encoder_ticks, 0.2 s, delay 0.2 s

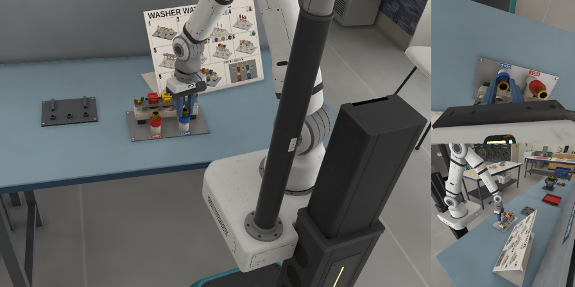R joints -25 23 130 0 27 -167, 418 167 75, 0 0 -100, -21 98 0, 27. Torso joints 526. Base. Camera -607 564 893, 68 -34 -65, -38 -92 9
1763,2310,3524,2049,2356,143,27,526,0,0,2048

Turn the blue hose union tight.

1764,2309,3523,2049,2358,142,0,526,0,0,2048
